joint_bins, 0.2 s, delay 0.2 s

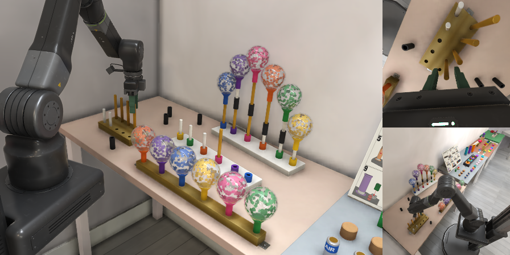R joints -11 47 86 0 46 81, 574 33 118, 0 0 -100, 94 34 0, 38. Torso joints 458. Base. Camera -518 -669 661, 83 35 -43, 41 -91 4

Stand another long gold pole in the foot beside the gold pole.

128 128 128 128 128 128 0 128 128 128 128
